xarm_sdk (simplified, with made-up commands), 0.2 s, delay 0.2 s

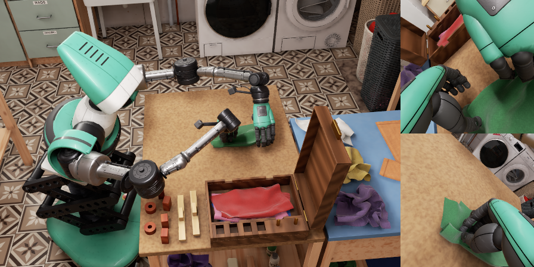R 597 35 32, 3 1 -100, -22 98 0, 0, tips 14 46 123, 22 56 125, 3 47 124, -12 47 122, -28 49 110. L 728 61 37, 6 1 -100, -22 98 0, 56, tips 15 -11 125, 21 -82 125, 4 -82 125, -12 -83 122, -27 -85 109. Base. Camera 762 -1087 1171, -16 70 -70, 98 18 -4
right.set_servo_cartesian([597.1, 35.0, 32.1, 179.9, 1.5, -167.2])
right.set_gripper_position(0)
right.move_thumb(14.0, 45.8, 122.7)
right.move_index(21.7, 55.6, 125.4)
right.move_middle(3.4, 47.5, 124.5)
right.move_ring(-12.4, 46.6, 121.9)
right.move_little(-27.7, 49.0, 109.6)
left.set_servo_cartesian([727.6, 61.3, 37.3, -179.8, 3.3, -167.5])
left.set_gripper_position(496)
left.move_thumb(15.3, -11.2, 124.6)
left.move_index(21.0, -82.3, 125.4)
left.move_middle(4.2, -82.1, 125.0)
left.move_ring(-12.2, -82.8, 121.7)
left.move_little(-27.3, -85.0, 109.4)
base.move(0.0, 0.0, 0.0)

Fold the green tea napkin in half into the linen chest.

right.set_servo_cartesian([591.7, 65.2, 31.5, 179.9, 1.5, -167.3])
right.move_thumb(16.6, 57.3, 117.8)
right.move_index(20.5, 46.2, 121.9)
right.move_middle(4.0, 44.8, 123.3)
right.move_ring(-12.4, 47.4, 121.9)
left.set_servo_cartesian([722.0, 92.6, 36.8, -179.8, 3.1, -167.4])
left.set_gripper_position(494)
left.move_thumb(15.5, -12.0, 124.3)
left.move_index(20.9, -82.4, 125.4)
left.move_middle(3.9, -82.3, 124.8)
left.move_ring(-12.1, -83.0, 121.7)
left.move_little(-27.8, -84.2, 109.8)
base.move(5.6, -28.0, 0.0)
